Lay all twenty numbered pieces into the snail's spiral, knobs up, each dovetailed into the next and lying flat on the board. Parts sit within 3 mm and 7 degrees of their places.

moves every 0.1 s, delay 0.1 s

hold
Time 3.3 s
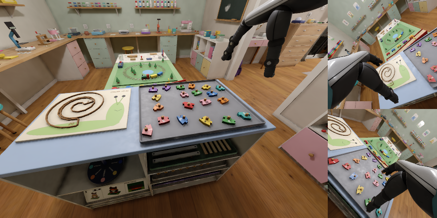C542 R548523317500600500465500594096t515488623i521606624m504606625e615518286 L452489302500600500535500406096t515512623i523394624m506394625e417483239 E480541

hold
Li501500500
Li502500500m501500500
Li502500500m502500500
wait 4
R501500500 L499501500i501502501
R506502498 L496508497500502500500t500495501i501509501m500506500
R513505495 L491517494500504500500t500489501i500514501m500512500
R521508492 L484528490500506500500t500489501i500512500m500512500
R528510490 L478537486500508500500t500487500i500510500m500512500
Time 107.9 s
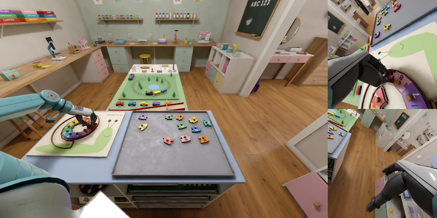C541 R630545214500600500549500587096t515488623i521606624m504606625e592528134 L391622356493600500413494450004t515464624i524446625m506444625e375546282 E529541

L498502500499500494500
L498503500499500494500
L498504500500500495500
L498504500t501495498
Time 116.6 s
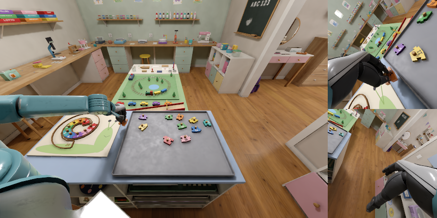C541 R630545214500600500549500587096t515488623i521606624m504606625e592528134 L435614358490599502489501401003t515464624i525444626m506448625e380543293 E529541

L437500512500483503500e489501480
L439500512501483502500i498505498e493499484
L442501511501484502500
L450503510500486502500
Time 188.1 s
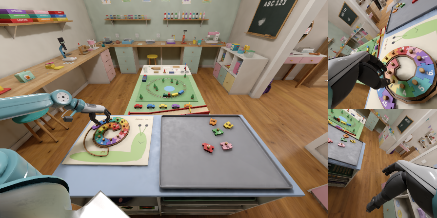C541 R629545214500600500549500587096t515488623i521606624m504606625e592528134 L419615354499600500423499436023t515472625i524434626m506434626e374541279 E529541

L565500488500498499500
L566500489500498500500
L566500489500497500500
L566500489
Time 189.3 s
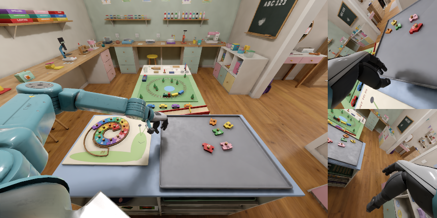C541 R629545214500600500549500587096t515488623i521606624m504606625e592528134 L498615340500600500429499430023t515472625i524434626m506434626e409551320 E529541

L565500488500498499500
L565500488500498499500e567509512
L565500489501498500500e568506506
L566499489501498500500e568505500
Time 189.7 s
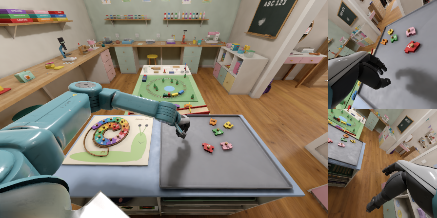C541 R629545214500600500549500587096t515488623i521606624m504606625e592528134 L529615335500600499431499427023t515472625i524434626m506434626e443555329 E529541

L566500488500498499500e566505493
L565500488500498499500e565504487
L563500489501498499500e562503482
L560500489501498500500e560503477
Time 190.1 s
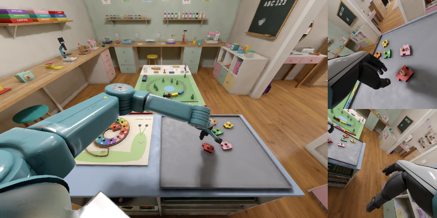C541 R630545214500600500549500587096t515488623i521606624m504606625e592528134 L553615331500600499434499425023t515472625i524434626m506434626e464557327 E529541

L553500491e551502476
L543501493500499499500e541501476
L529505496
L517509498
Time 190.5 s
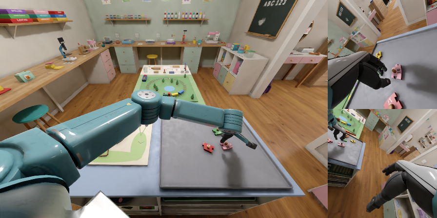C541 R629545214500600500549500587096t515488623i521606624m504606625e592528134 L576616326499600499436499424023t515472625i524434626m506434626e489558315 E529541

L507508500
hold
hold
hold
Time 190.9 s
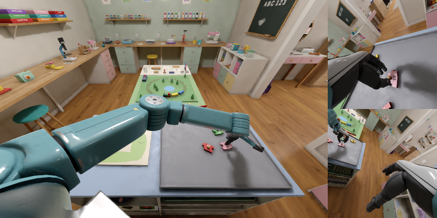C541 R630545214500600500549500587096t515488623i521606624m504606625e592528134 L579618326500600500435500424023t515472625i524434626m506434626e491559313 E529541

hold
hold
L500501501
hold
hold
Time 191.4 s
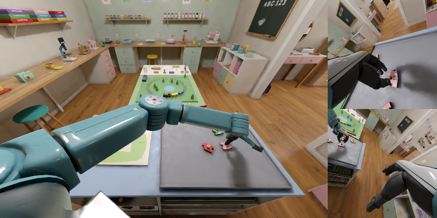C541 R630545214500600500549500587096t515488623i521606624m504606625e592528134 L579618326500600500435500424023t515472625i524434626m506434626e490559313 E529541

hold
L500508501t500494500i500506500m500506500
L500516501
L501517500t500494500i500507500m500506500
L501513500t500495500i500507500m500506500
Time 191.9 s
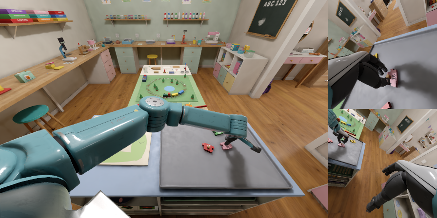C541 R630545214500600500549500587096t515488623i521606624m504606625e592528134 L579622327500600500435500424015t515468625i524438626m506438626e491561313 E529541

L500507500t500495500i500507500m500506500
Lt500495500i500507500m500506500
Lt500500499i500502499m500506499
Lt500496498i499504498m500502498
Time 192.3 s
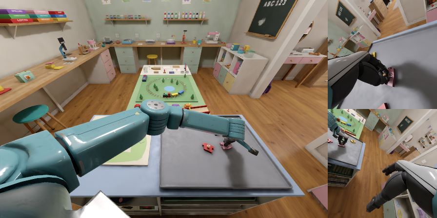C541 R630545214500600500549500587096t515488623i521606624m504606625e592528134 L580625327500600500435500424005t515464625i524444627m506444626e491563312 E529541

Lt500491497i498505498m500502498
L500501500t500491498i499503499
L500501500t501493498m500501499
L500496500m500502499
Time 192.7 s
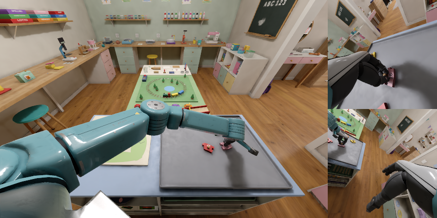C541 R630545214500600500549500587096t515488623i521606624m504606625e592528134 L580625327500600500435500424003t515464625i524446626m506445625e491563312 E529541

L499487500t501493498i499504499
L491477501501502500500t501493498i499505498m500503499
L477474503501506500500
L460479505501511500500
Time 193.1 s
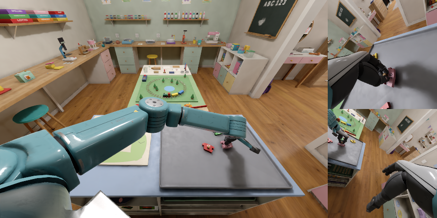C541 R630545214500600500549500587096t515488623i521606624m504606625e592528134 L577619327500600501434501425003t515463624i524446626m506445625e485559317 E529541

L445489507501516500500
L435496507501519501500
L431500507501519501500
L431501507501519500500e423491513
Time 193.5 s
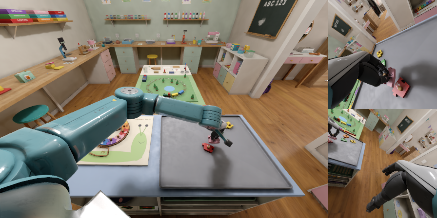C541 R630545214500600500549500587096t515488623i521606624m504606625e592528134 L554614330501600503419502442003t515463624i524446626m506445625e458558328 E529541

L431501507501520500500e424487506
L432500508501520500500
L432500508500520500500
L431501508500520500500
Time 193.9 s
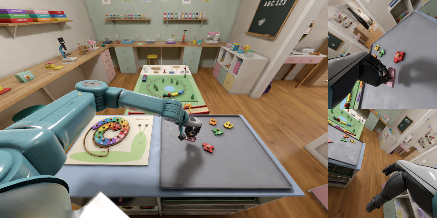C541 R629545214500600500549500587096t515488623i521606624m504606625e592528134 L526614333503600505406504467003t515463624i524446626m506445625e426552327 E529541

L431500508501520500500
L431500508501520499500
L432500508500519499500
L432501508500519499500
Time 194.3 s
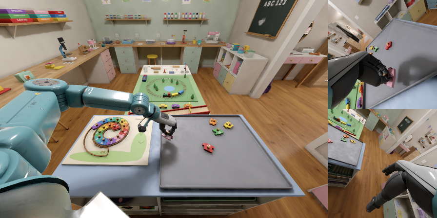C541 R629545214500600500549500587096t515488623i521606624m504606625e592528134 L501614335504600506401505491003t515463624i524446626m506445625e407548319 E529541

L431501508501520499500
L431500509501520499500
L431500509500520499500
L431500509500520499500
